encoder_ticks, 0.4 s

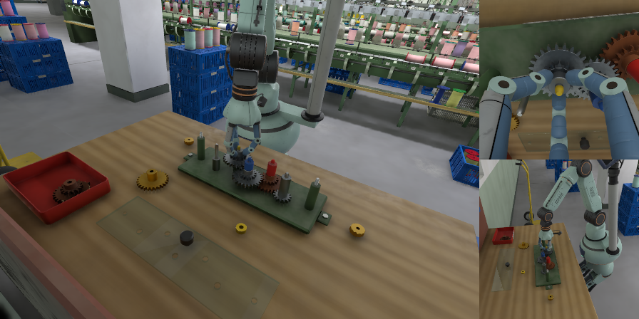R joints -24 7 122 -6 42 -27, 334 150 88, 0 0 -100, 57 82 0, 18, tips 0 -16 146, 14 9 146, -16 9 146. Torso joints 227. Base. Camera 841 449 446, -72 -42 -55, -54 84 8
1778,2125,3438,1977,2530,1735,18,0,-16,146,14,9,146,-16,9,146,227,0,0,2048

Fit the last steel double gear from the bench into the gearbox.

1780,2141,3446,1974,2505,1737,4,0,3,136,-9,-6,130,8,-6,130,227,0,0,2048
